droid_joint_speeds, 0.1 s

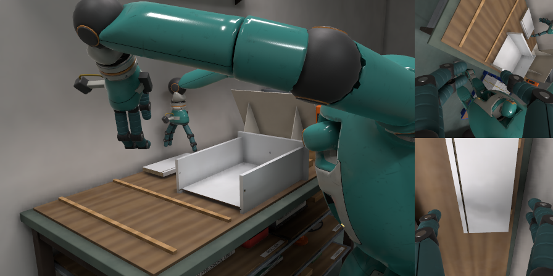R joints 105 74 -119 50 127 -71 29, 549 -549 97, -1 0 -100, 76 -64 -1, 126, tips 0 -75 145, 12 74 146, -12 74 147. L joints 111 70 -77 64 -40 92 -74, 554 226 337, -9 -63 -77, -10 -77 63, 50, tips 0 34 145, 12 -33 147, -12 -33 147. Torso joints 450. Base. Camera 429 913 480, 1 -97 -24, -100 0 -3

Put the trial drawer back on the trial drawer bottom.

[-0.15, -0.04, 0.05, -0.02, 0.01, 0.10, -0.02, 0.00, 0.000, 0.000, 0.000, 0.000, 0.000, 0.000, 0.000, 0.000, 0.000, 0.00, 0.00, 0.00, 0.00, 0.00, 0.00, 0.00, 0.60, 0.000, 0.000, 0.000, 0.000, 0.000, 0.000, 0.000, 0.000, 0.000, 0.000, 0.000, 0.000, 0.00]
